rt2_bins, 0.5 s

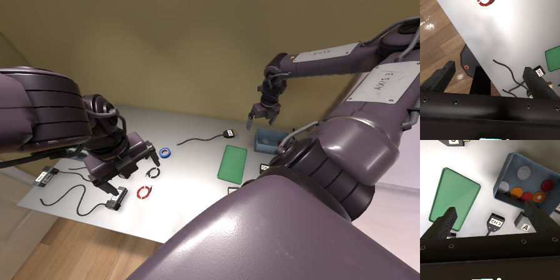R 311 -586 977, 0 1 -100, -47 -88 -1, 110. L 374 -38 1122, 0 0 -100, 0 -100 0, 110. Base. Camera 109 -57 1494, 45 -44 -78, -69 -72 0

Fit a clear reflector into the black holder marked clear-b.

0 75 72 91 128 127 47 0 128 128 128 128 128 128 0 128 128 128
